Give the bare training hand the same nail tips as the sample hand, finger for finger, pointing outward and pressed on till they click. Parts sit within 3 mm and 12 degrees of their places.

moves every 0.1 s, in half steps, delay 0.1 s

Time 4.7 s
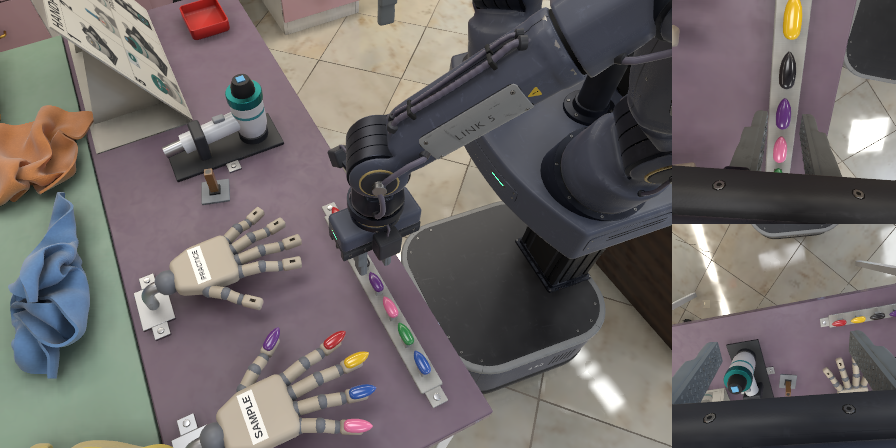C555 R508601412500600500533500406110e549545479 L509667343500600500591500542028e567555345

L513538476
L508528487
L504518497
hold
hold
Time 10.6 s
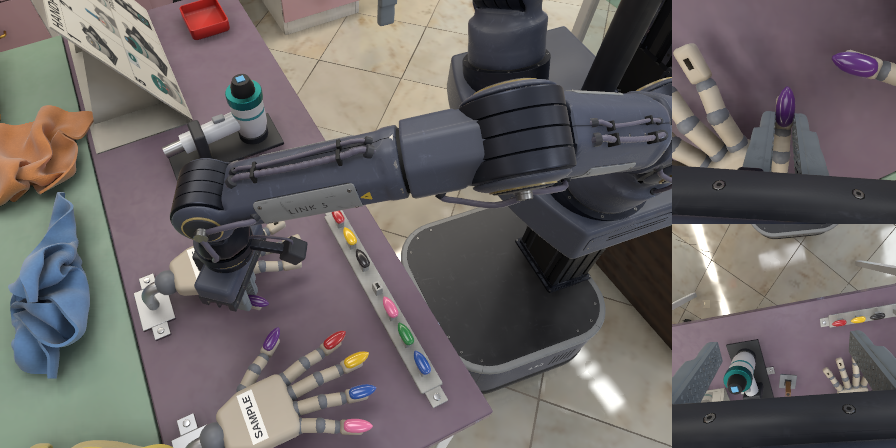C555 R508601412500600500533500406110e549545479 L463666333500600500474500403015e539588334

L502506500
L502500502
L502498502
hold
hold
L502498502500500500513
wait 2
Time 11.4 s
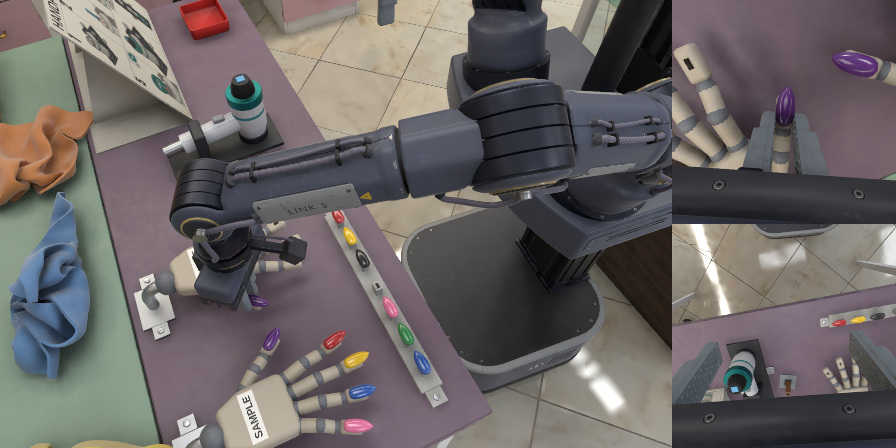C555 R508601412500600500533500406110e549545479 L463666333500600500474500403015e539587334

hold
hold
L502498500
L502492500
L502482500
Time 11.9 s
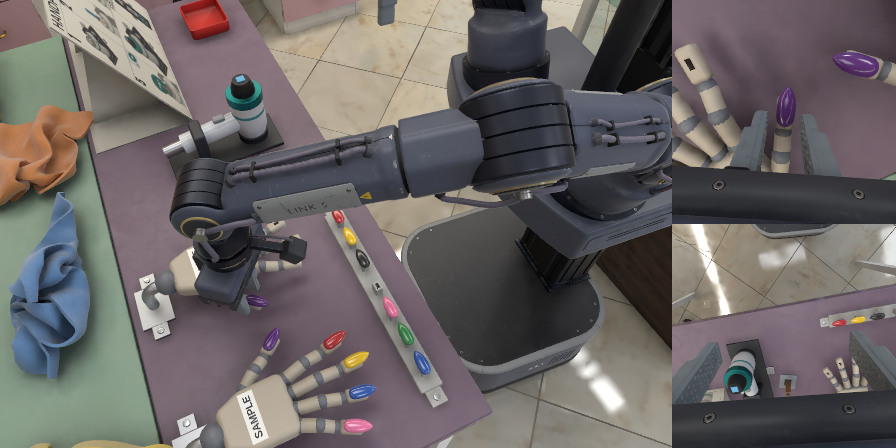C555 R508601412500600500533500406110e549545479 L463666333500600500474500403028e539587334

L503474504500496500500
L507470505500492500500
L512474513500482500500
L519480520500468500500
L526486529500452500500
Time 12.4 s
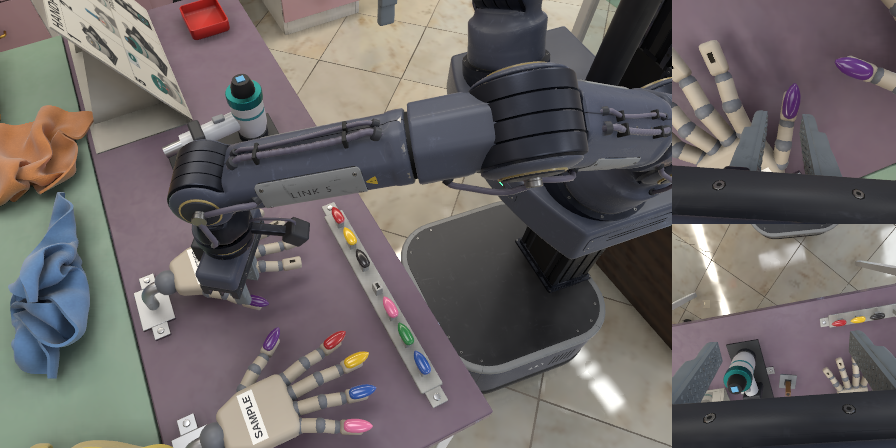C555 R508601412500600500533500406110e549545479 L464660335500600500484500401028e541584335

L533494536500440500500
L540498543500426500500e524464513
L545498549500418500500e524462517
L545498551500416500500
L545498551500416500500
